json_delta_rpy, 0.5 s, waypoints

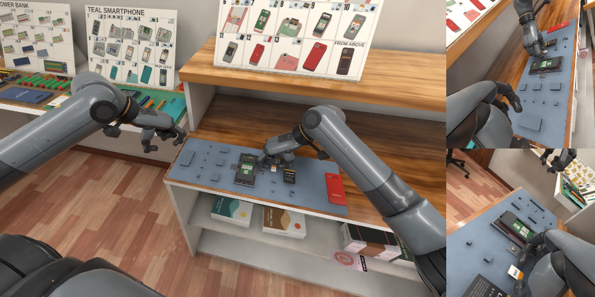R 569 41 5, 0 -2 -100, -17 98 -2, 10, tips 18 28 107, 26 65 109, 6 43 75, -13 40 67. L 431 340 109, 0 0 -100, -81 59 1, 25, tips 17 -18 108, 27 -75 109, 6 -44 75, -13 -40 67. Base. Camera 125 32 507, 65 27 -71, 39 -92 0

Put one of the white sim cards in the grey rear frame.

{"right": {"position": {"x": 0.3, "y": 0.4, "z": 0.1}, "grip": 0.01, "thumb": {"thumb_x": 0.0, "thumb_y": 5.0, "thumb_z": 0.0}, "index": {"index_x": -0.4, "index_y": -9.1, "index_z": 0.0}, "middle": {"middle_x": 0.0, "middle_y": -0.1, "middle_z": 0.3}, "ring": {"ring_x": 0.0, "ring_y": 0.1, "ring_z": 0.5}}, "left": {"position": {"x": -0.1, "y": -0.1, "z": 0.0}, "thumb": {"thumb_x": 0.0, "thumb_y": 0.2, "thumb_z": 0.0}, "index": {"index_x": -0.3, "index_y": -0.1, "index_z": -0.1}, "middle": {"middle_x": 0.0, "middle_y": -0.1, "middle_z": -0.4}, "ring": {"ring_x": -0.2, "ring_y": 0.0, "ring_z": -0.4}}}
